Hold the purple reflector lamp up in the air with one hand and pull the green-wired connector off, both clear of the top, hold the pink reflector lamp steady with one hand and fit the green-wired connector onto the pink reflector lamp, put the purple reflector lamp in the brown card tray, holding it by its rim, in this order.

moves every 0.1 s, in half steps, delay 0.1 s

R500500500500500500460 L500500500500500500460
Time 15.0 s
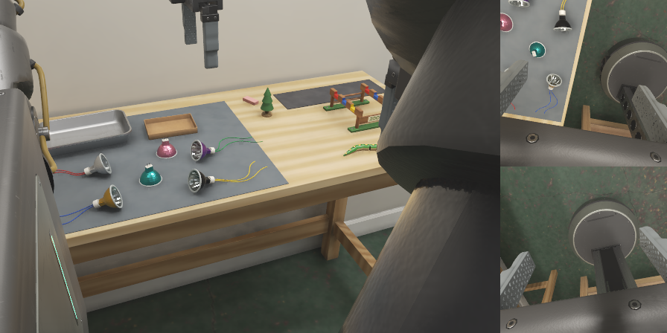C534 R540562335500600500536500407110e524486269 L479567434500600500537500407110e420490412

R498500501501506502460 L499504503500506500460
R497502502504516502460e506498491 L500508507498514501460
R494506506509534504460 L501518516498530501460
R494510509514552508460 L501530528498548504472
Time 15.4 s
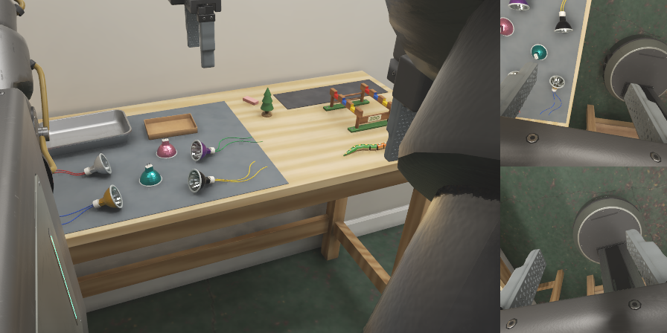C534 R540562336499600503524504403071e526486268 L479569436499600499525499403077e421491413

R493512511515564512466 L502538534496562505500
R492512514514572515500 L503542538495568503500
R491512515513574518500 L501544539495570503500
R488510515514572519500 L498544539495568503500
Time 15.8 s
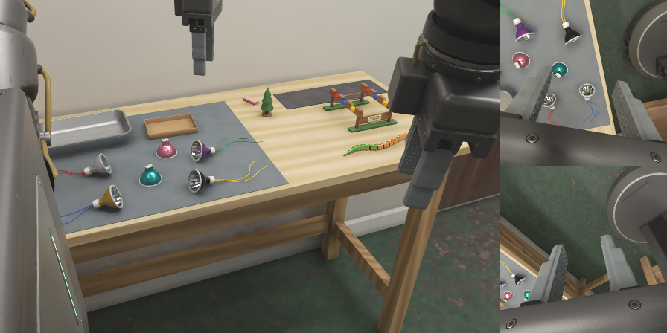C534 R538565339493599516473514405037e538492262 L480578444495600496478495403064e428493416

R488510515514572522500 L498542539494570502500
R490510514513570525500 L501542539493570500500e533522519
R490512514511568529500 L503542538493568500500e534528524
R490512514510568531500 L501544539491568501500e536526520
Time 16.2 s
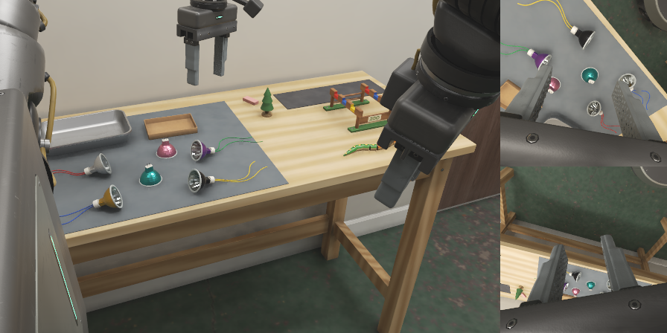C534 R535567342488595530427512433037e549501257 L480587452492599494433490427064e436497420

R488510515509568532500 L500544540491570501500
R490510514508568535500 L500542538490570499500
R490510514507566538500e536544482 L500540538490568499500
R490510514507564538500 L500542538489568497500
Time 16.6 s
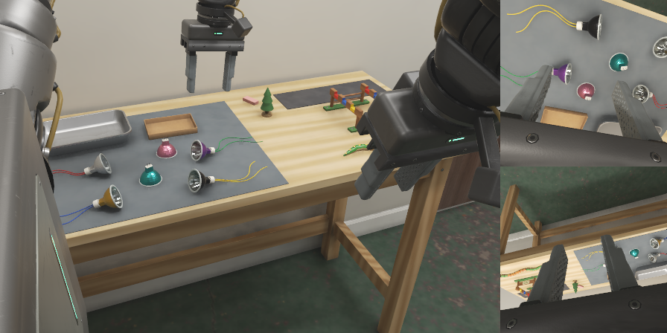C534 R533570345483589543403492477037e557511254 L480597461488599491406486470064e446502423

R490508514505564542500 L501544539489568497500
R488510515504562545500 L500542540489568497500
R490510514504560547500 L501542539488568496500
R491510513502558548500 L500542538486568497500
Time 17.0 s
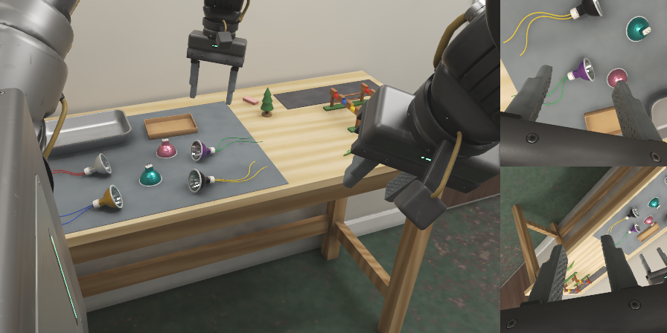C534 R531572348478581555410461521037e564522251 L480606469484598489403487521064e456509425

R490508514503558550500 L500542538486568497500
R490508514501556551500 L501542539485568495500
R490508511501550551500 L500540538485562495500
R490508511501542547500 L499534532488554496500
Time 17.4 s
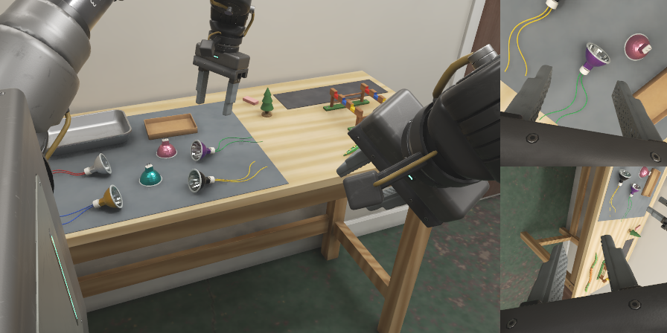C534 R529574351474571566446433551037e569534249 L480615478480597486425494566064e466519428

R493506507499532536500 L501526523491542496500
R495502503499522524500 L500516514493526497500
R497502502500512514500 L500508507496514498500
R498500501
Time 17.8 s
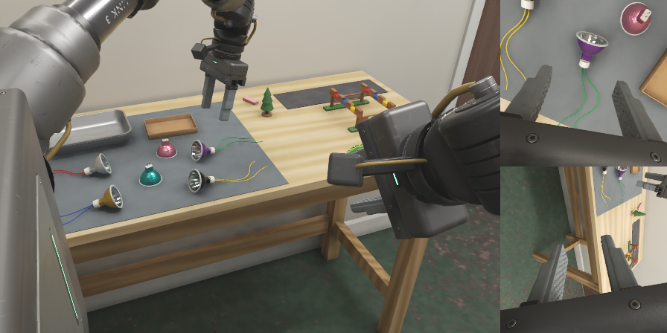C534 R528575352473566570470425559037e571541248 L480619481479597485442500581064e469525429

hold
hold
L496504498
L483530492502502499500
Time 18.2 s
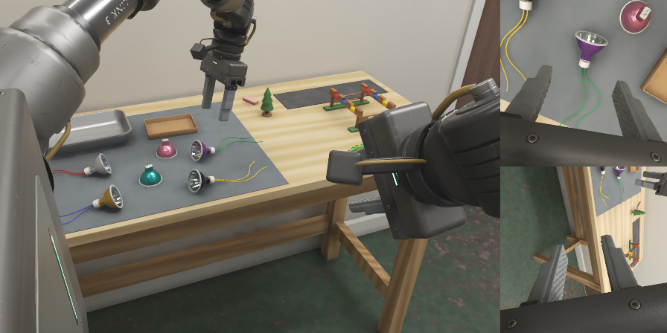C534 R528575352472566570470425559037e571541248 L480620481479597485442500581064e469525429

L467558485
L459576481500504500500
L458582479
L467572481
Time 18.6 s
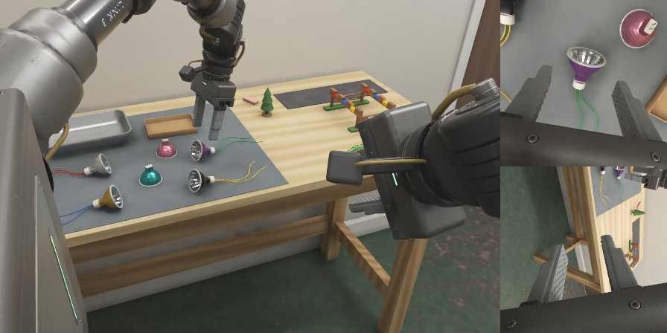C534 R528574353472566570470425559037e571541248 L472635478479597486444500583064e465529432

L476554484
L486532490
R499500498 L493518493
L498506497
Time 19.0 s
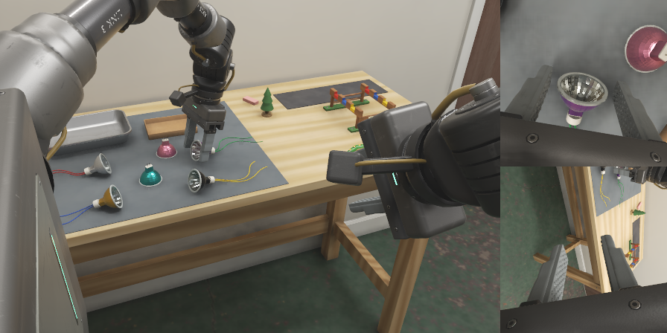C534 R528575352472566570470425559037e571541248 L469643475479597486444500583064e463533434

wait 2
L500500500500500500460
L500500500500500500460
L499500498500500500460
L499498498500500500460
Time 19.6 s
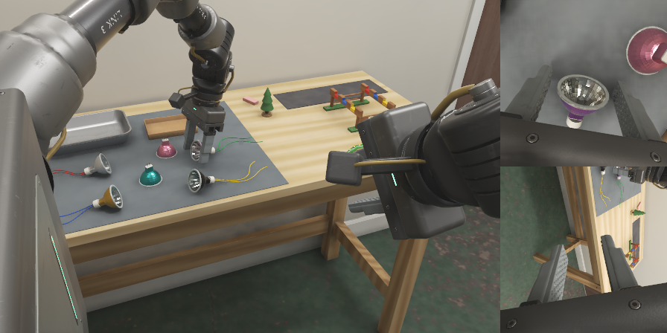C534 R528575352472566570470425559037e571541248 L468643475479597486444500583052e463533434

L500498500500500500490
L500500500500500500490
L500498500500500500490
L500484500
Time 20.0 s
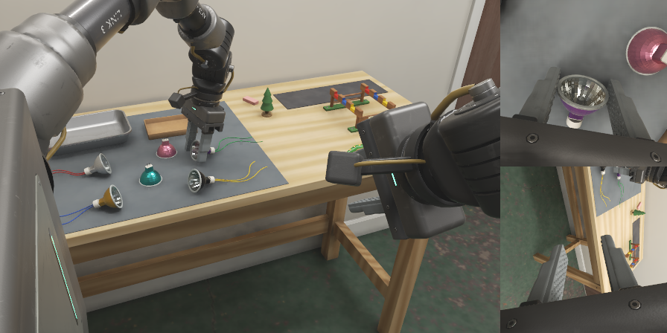C534 R528575352472566570470425559037e571541248 L468643475479597486444500583048e463533434

L500466500
L499440498
L499420498
L501416497
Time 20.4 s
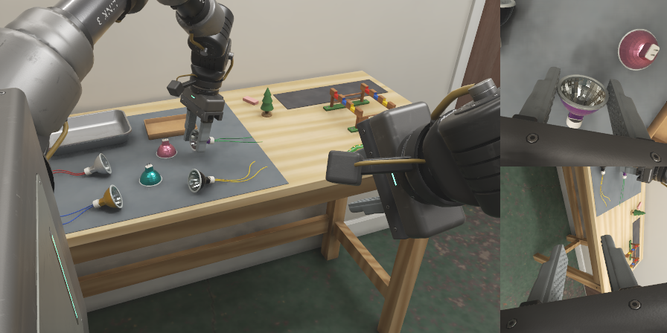C534 R528575353472566570470425559037e571541248 L468632475479597486444500583048e461524432

L499428498
L500458500
hold
hold
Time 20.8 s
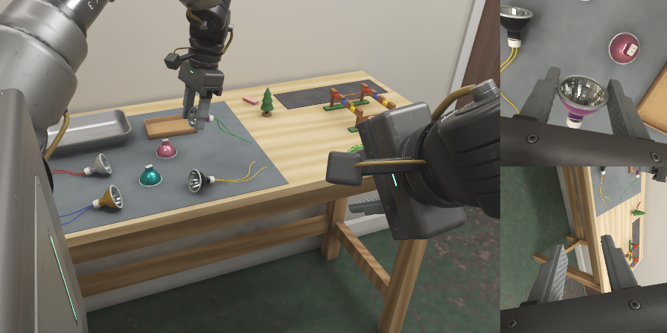C534 R528575352472566570470425559037e571541248 L468622475479597486444500583048e461518429

hold
hold
R498500501500506507500 L508492483495508496500
R497502502499514517500 L517484463486518490500
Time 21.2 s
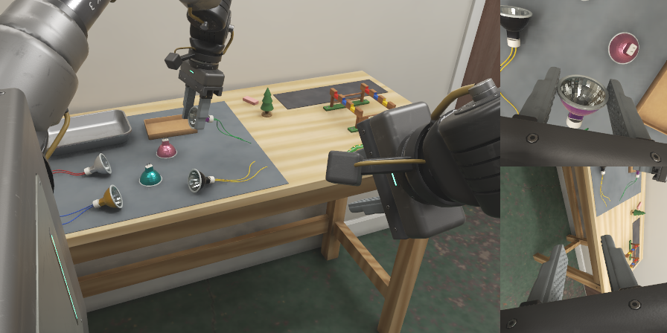C534 R528575353472565571473424559037e571541248 L469622474480597485446502584048e460517429

R494504506500524533500 L533470432474534478500
R494506509499534548500e508542490 L545460403466546469500
R492508510497540556500e507554493 L555454385461554461500
R489508509498540560500e506564494 L558452378460558455500
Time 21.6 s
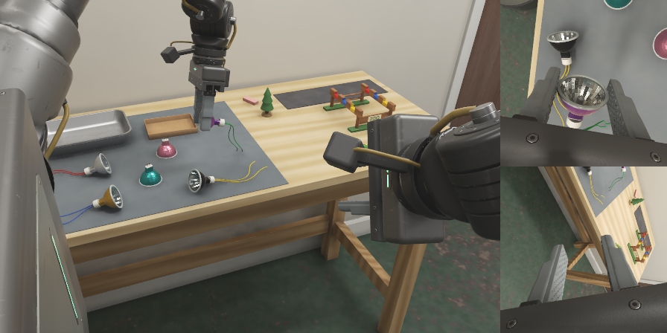C534 R526576355470557576512423562037e572550247 L478614456492594468477529593048e454508425

R490508511497536563500 L558456378462556451500
R491508513496534564500 L558460378464554447500
R490506514496534564500 L559464380468552442500
R489508512495532567500 L559466380471552438500
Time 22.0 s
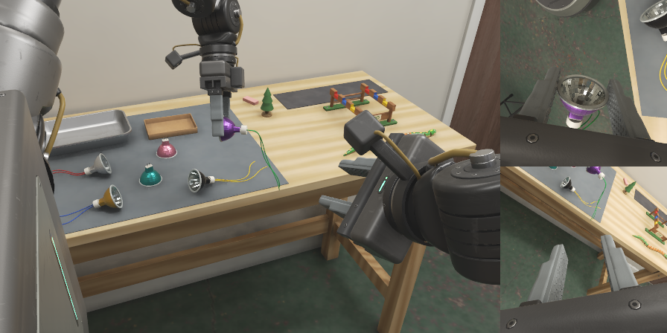C534 R524578357467544583560442555037e573564246 L490606430509583446529550581048e443505425

R490506511495528567500 L559468380473548434500
R492508510494526565500 L559470380476544432500
R492506510495522560500 L559474380477540429500
R494506509495516553500 L557478384480536430500
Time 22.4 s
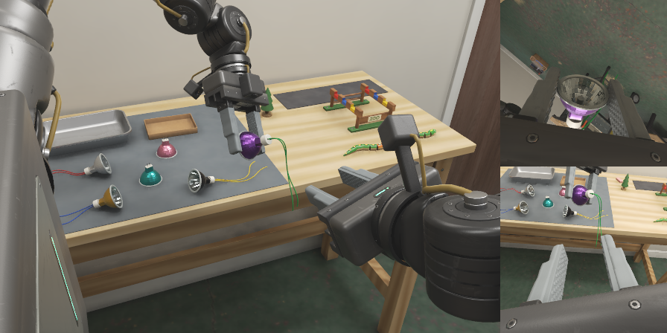C534 R522579359466532588589481541037e571579245 L503600404523564427576536555048e435511430

R496504505498510539500 L551482397484530434500
R497504507499506524500 L544484413486522440500
R491506520e493508516 L530490439489514457500
R483510537 L517494463495506473500
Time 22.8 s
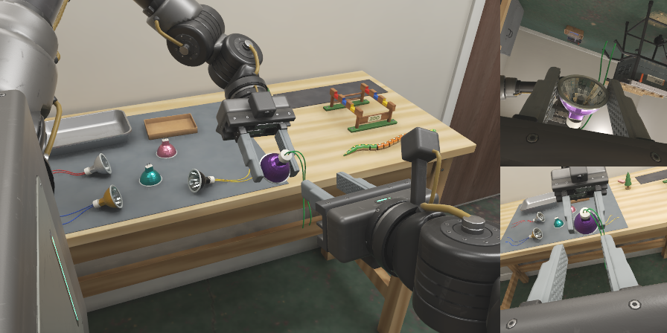C534 R521580362465526590593500537037e569586247 L512597386532545417593505538048e436521435

R476514555 L508498483499502487500
R474518564
R478516554
R486512535
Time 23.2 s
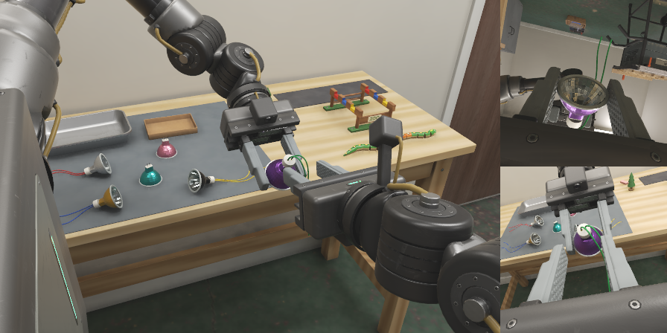C534 R516584374464526590593500537037e565587258 L513597384533543416593500537048e436522435

R493504516
hold
hold
hold
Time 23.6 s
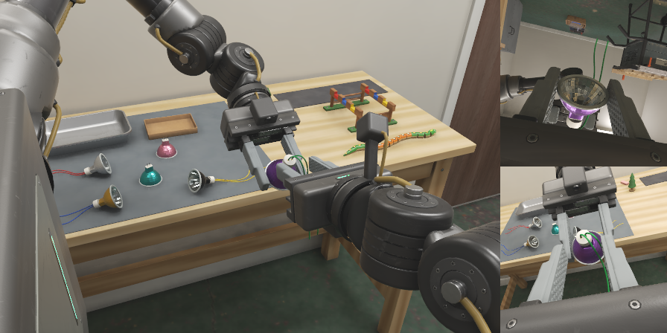C534 R515584376465526590593500537037e564588260 L513597384533543416593500537048e437522435

R500500500
R499500503
R494504513
R489508528
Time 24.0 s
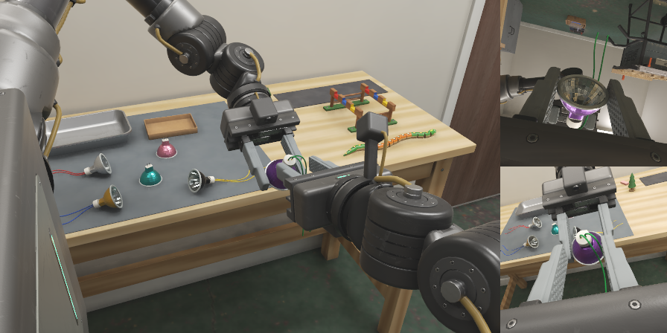C534 R515585377465526590593500537037e563588261 L513597384533543416593500537048e437522435

R487510532501500502500
R490508525
R495504515
hold
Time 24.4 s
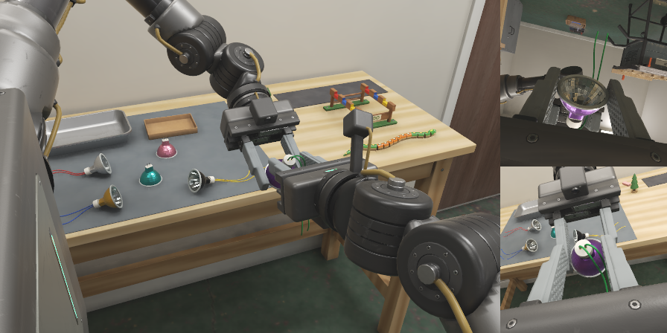C534 R513586383464525590593500537037e561589266 L513597384533543416593500537048e437522435

hold
R499498498500500500464
hold
hold
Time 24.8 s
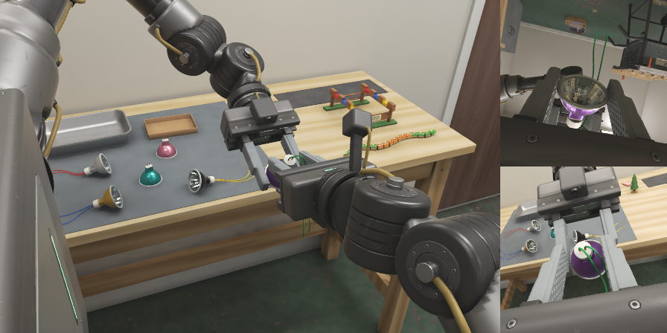C534 R513586383464525590593500537021e561589266 L513597384533543416593500537048e437522435

hold
hold
hold
hold
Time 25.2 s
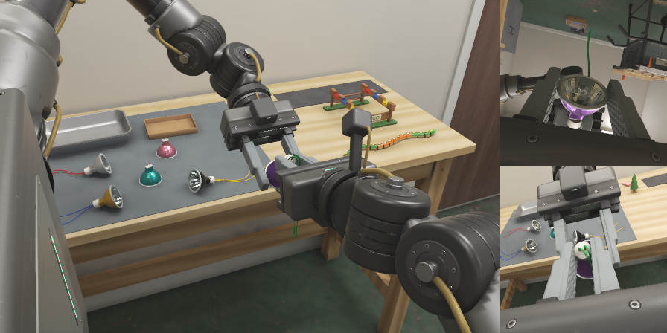C534 R513586383464525590593500537016e561589266 L513597384533543416593500537048e437522435

R501496497
R502494496
R501490494
R503486493
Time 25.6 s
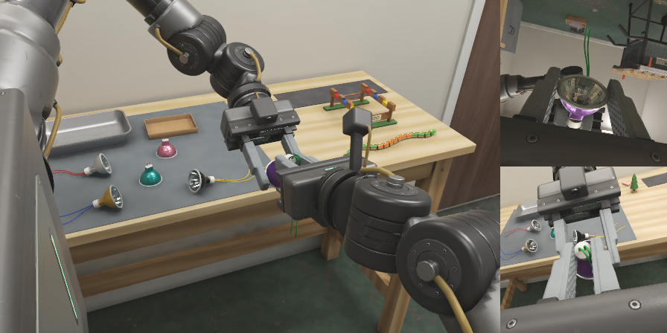C534 R513586383464526590593500537016e561589266 L513596383533542416593500537048e437522435

R505480490 L498502501500500500500
R505474485
R507472484
R506476487 L500500500
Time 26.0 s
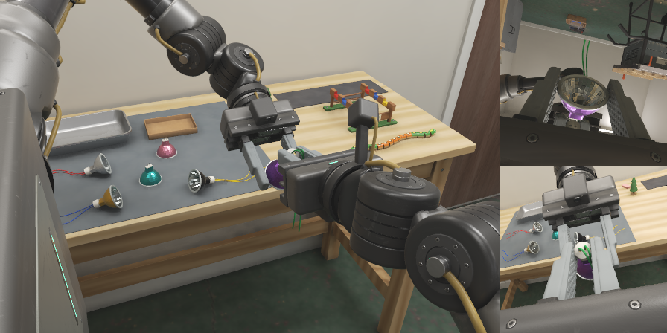C534 R514581380464525590593500537016e562586264 L513596384533542416593500537048e436522435

R504484491 L500500500
hold
hold
hold
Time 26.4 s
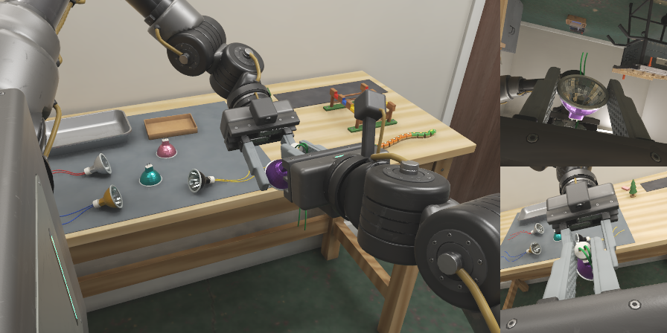C534 R514579379464525590593500537016e563585264 L513597384533542416593500537048e436522435

hold
L494504513504500507500
L486512530510498515500
L474524556517494527500
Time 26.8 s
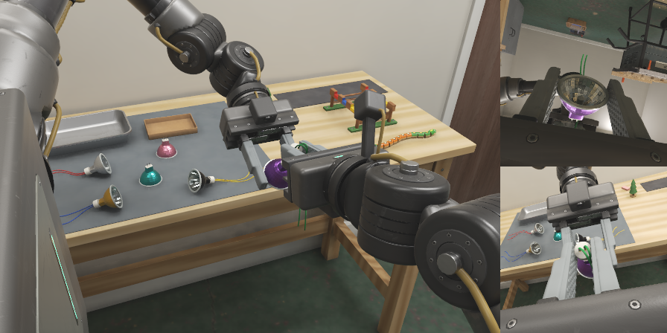C534 R514579379464525590593500537016e563585264 L511598387532547417593503537048e436520434

L463532580523492537500
R502498499496500498500 L458536595528492541500e532442468
R503494498492498495500 L454538600532490544500
R506490494489496493500 L455538602535486544500
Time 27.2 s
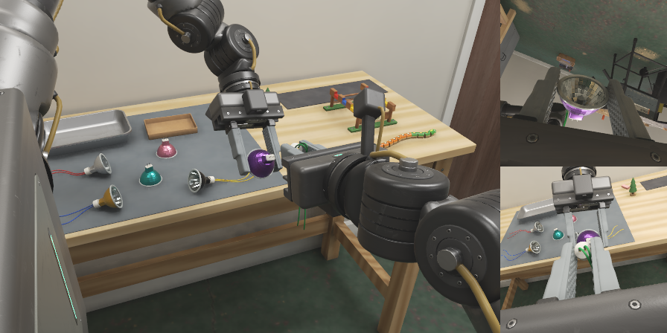C534 R515579379464528589593500537016e564582264 L503605406520569430586521546048e441510429

R506488491485496491500 L455538604535484544500e548468472
R508484490480496491500 L453538605536484541500e540484482
R508484490479494489500 L451538606537484540500e534498490
R508484490479494489500e503420512 L451536606539482539500e534506498
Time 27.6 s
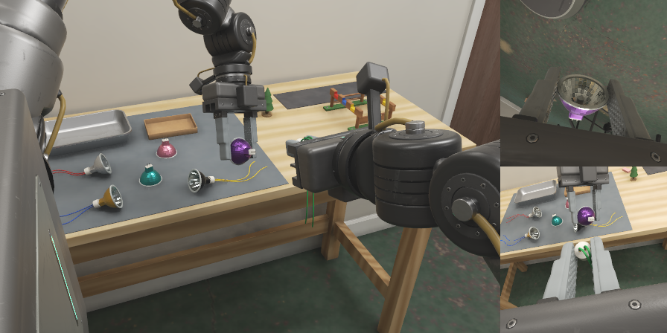C534 R516576377463542583591499541016e565569267 L493613428503588452571532562048e449506425

R508484490479494489500 L451534606541482538500e534514502
R508484490479492489500 L453532605541482535500e535524506
R508484490479492489500 L451534606543480534500e534532509
R508484490479492489500 L451532606545480533500e537536510
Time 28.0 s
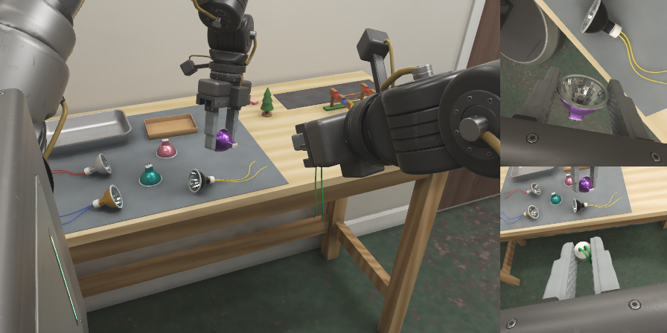C534 R518573375463556574589498546016e564553269 L483620450484596478553527580048e456511427

R510484489479492489500 L451530606545480531500e536544513
R507486489480492491500 L454528603544480529500e539544509
R506486491484494493500 L457530593541482524500
R506490494488496496500 L466536573535488518500
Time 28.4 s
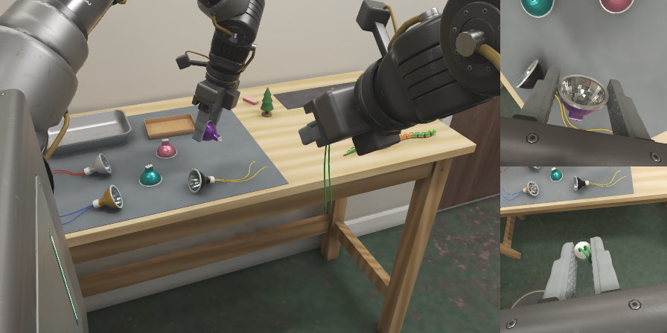C534 R520570373463568563586500551016e561541273 L473627472466594503536510593048e464521429

R503494493493496497500 L475544554526492515500
L488558529514496508500
L496570512507498503500
L499558503
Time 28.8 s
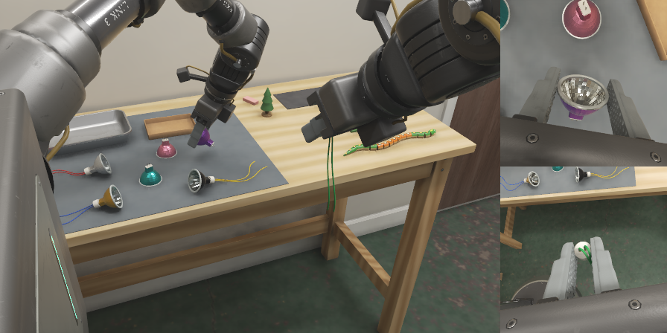C534 R520569372463571560585500552016e560539273 L470639479459590513532500595048e470532431

L499536498502500499510
L499514498
R499498498 L499504498
hold
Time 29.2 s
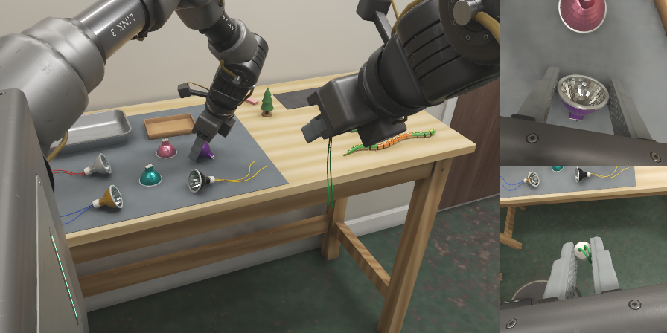C534 R520569372463570561585500552016e560539273 L469643479460591514532500595058e471535431

hold
hold
hold
L499474498
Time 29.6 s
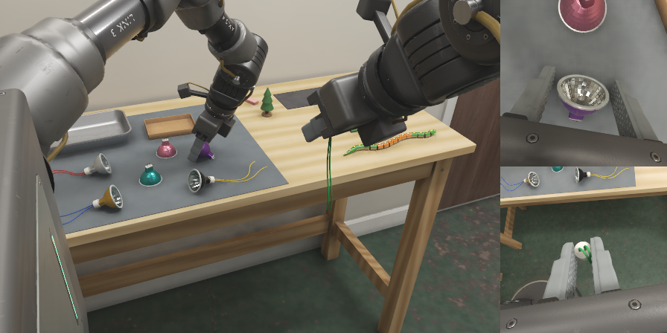C534 R520569372463570561585500552016e560539274 L469644480460591514532500595058e471535431

L500448500
L500432500499500498500
L497432499495502496500
L488454500486508490500
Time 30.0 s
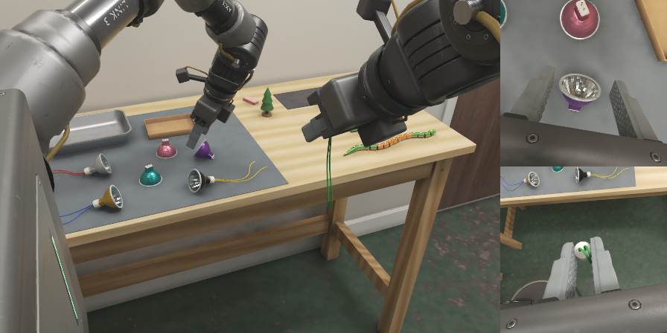C534 R520569372463570561585500552016e560539274 L469631479461591513533500595058e468526430

L479480504479512482500
L471496506474518474500
L469500508471522469500
L469500508470522464500
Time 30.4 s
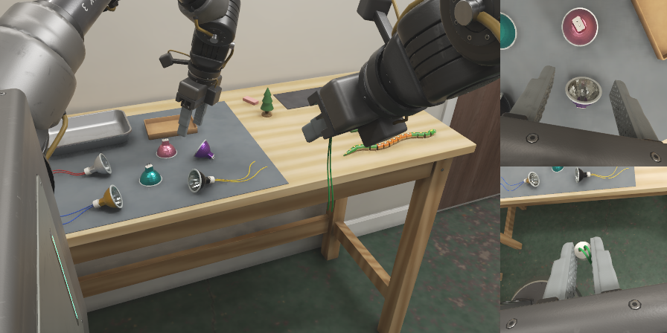C534 R520569372463570561585500552016e560539274 L464629481479598499545510589058e452522433

L469496508470524464500
L468496506472524463500
L468496506474524459500
L467496507476522458500
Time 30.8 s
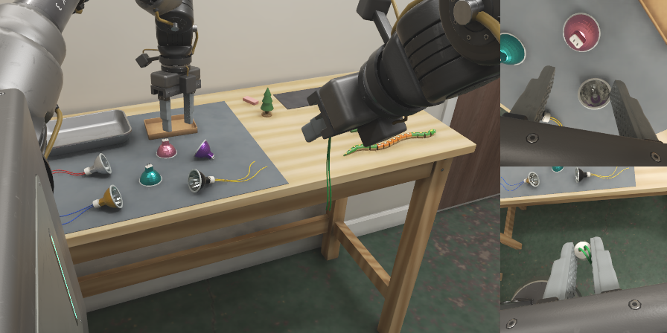C534 R520569372463570561585500552016e560539273 L457628482505598480563512576058e435527437

L468496509477522460500
L472496508481520462500
L477494505485516469500
L483494503491510478500
